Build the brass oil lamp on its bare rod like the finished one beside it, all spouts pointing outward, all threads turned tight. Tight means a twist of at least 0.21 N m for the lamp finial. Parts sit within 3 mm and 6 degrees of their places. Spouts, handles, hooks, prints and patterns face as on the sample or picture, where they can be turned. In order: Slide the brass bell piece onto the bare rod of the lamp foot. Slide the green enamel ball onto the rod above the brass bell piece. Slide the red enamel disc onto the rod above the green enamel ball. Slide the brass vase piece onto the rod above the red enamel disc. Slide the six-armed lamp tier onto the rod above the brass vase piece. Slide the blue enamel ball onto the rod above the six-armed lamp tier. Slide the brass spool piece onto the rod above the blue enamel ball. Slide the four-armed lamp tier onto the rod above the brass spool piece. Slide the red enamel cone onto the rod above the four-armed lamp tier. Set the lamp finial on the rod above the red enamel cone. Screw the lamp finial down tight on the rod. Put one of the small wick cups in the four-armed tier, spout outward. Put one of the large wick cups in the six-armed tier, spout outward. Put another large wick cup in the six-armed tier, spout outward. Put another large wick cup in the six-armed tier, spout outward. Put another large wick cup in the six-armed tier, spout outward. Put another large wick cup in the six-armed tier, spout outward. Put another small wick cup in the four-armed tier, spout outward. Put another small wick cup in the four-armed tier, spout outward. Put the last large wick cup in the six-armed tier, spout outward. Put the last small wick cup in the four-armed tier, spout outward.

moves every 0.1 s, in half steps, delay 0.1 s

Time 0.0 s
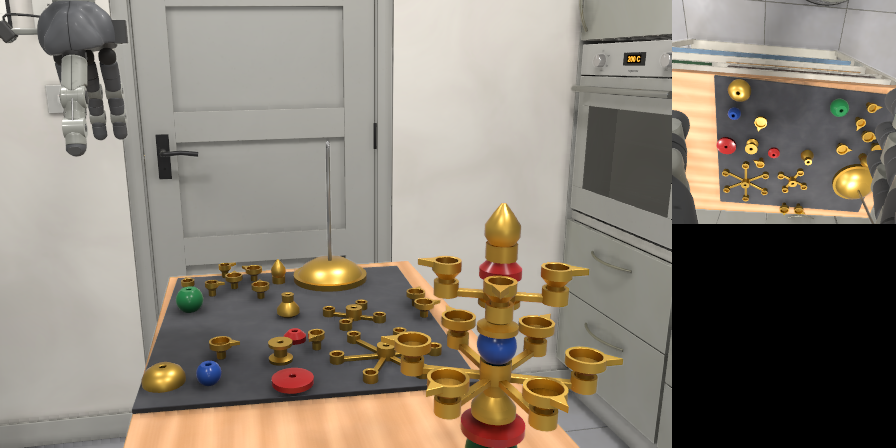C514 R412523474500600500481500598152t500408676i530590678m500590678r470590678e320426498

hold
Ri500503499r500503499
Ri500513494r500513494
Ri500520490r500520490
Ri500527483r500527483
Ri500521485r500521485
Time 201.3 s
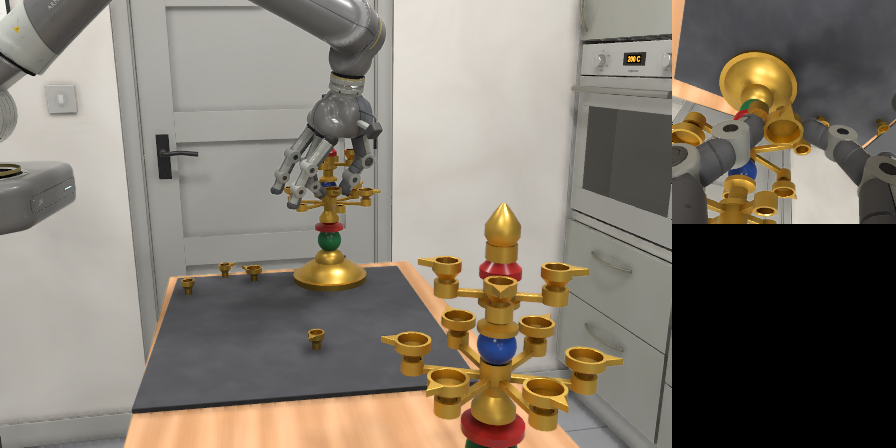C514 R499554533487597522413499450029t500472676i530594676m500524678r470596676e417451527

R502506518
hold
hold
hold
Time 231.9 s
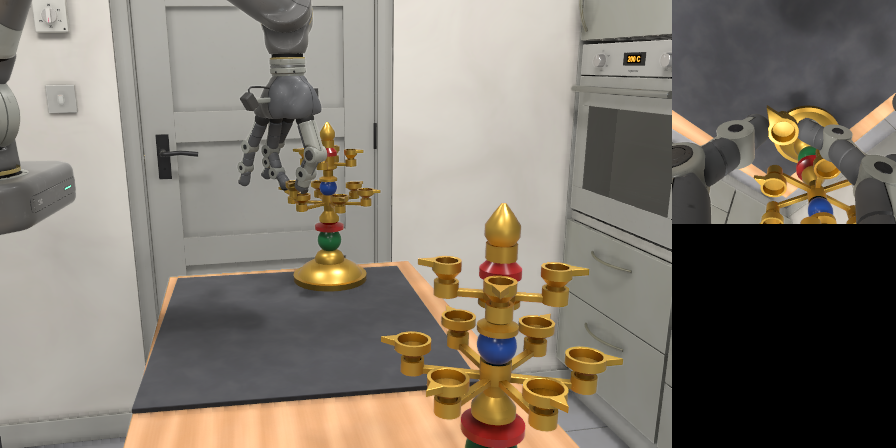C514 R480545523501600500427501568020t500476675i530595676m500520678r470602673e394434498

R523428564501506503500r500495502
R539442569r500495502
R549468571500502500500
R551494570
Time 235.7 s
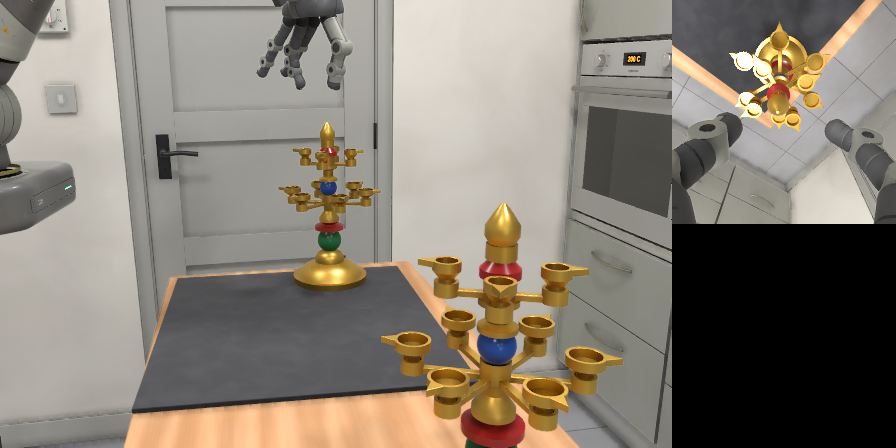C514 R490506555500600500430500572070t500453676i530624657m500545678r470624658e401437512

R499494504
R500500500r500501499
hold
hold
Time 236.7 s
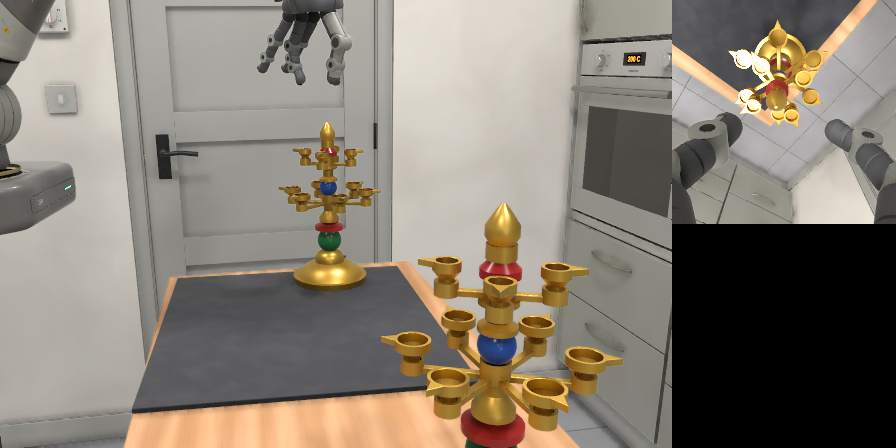C514 R490505556500600500430500572070t500453676i530624657m500545678r470623658e401437512

done
